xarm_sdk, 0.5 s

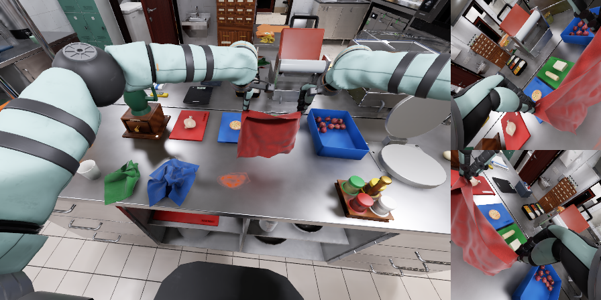R 601 -198 1151, 0 0 -100, 97 25 0, 0, tips 12 38 104, 21 41 105, 4 41 104. L 601 -12 1153, 0 0 -100, -99 13 0, 0, tips 11 -34 106, 17 -39 104, 7 -42 107. Base. Head 6 46. Camera 90 7 1489, 67 7 -74, 10 -100 0
right.set_servo_cartesian([600.9, -198.4, 1151.1, 179.9, -0.2, 104.5])
right.set_gripper_position(0)
right.move_thumb(11.6, 37.6, 104.3)
right.move_index(20.7, 41.4, 105.4)
right.move_middle(3.9, 40.6, 104.0)
left.set_servo_cartesian([600.8, -11.6, 1152.7, -179.9, 0.0, -97.3])
left.set_gripper_position(0)
left.move_thumb(11.3, -34.4, 105.7)
left.move_index(17.2, -38.9, 104.4)
left.move_middle(6.9, -41.9, 107.4)
base.move(0.0, 0.0, 0.0)
head.move(5.6, 45.8)

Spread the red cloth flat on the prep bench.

right.set_servo_cartesian([601.3, -199.3, 1150.7, 179.9, -0.2, 104.5])
right.move_thumb(14.5, 54.0, 97.3)
right.move_index(16.3, 30.1, 100.0)
right.move_middle(4.1, 37.7, 102.6)
left.set_servo_cartesian([600.5, -12.3, 1152.1, -179.9, 0.1, -97.3])
left.move_thumb(14.2, -56.6, 97.7)
left.move_index(16.3, -28.9, 100.1)
left.move_middle(4.4, -32.0, 102.0)
base.move(7.7, -64.5, 0.1)
head.move(5.7, 45.8)
